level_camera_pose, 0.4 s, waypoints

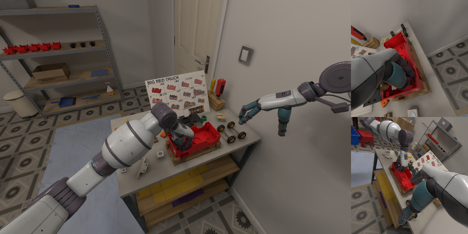R 338 391 397, 0 100 1, -87 0 48, 119, tips 21 -14 152, 30 130 154, 6 130 154. L 30 597 445, -15 99 -8, -85 -17 -50, 0, tips 22 -48 153, 34 -68 155, 9 -66 154. Base. Camera 663, 0 66 76, 100 0 0
R584598349500600501413500548119t500500500i500500500m500500500 L507649361485599492415483450000t500500500i500500500m500500500 B500500500

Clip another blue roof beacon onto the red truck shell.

L507652361485599492415483450000t501492498i498506498m500504498
